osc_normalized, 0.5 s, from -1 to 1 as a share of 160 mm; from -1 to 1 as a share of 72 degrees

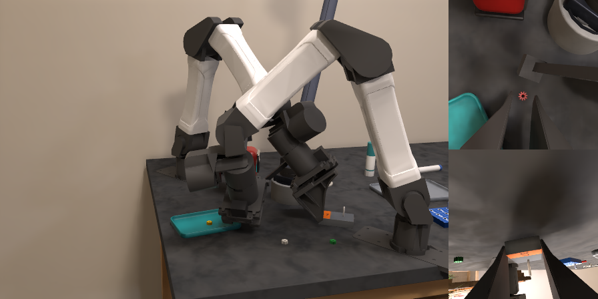R 72 113 17, -30 58 -76, -89 -45 1, 39. L 151 -3 36, -51 -25 -82, -45 89 0, 24. Camera 841 527 392, -72 -64 -27, -66 75 1

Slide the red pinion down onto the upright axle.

[0.000, 0.000, 0.000, 0.000, 0.000, 0.000, 0.21, -0.036, 0.001, -0.099, -0.002, 0.000, 0.001, 0.43]
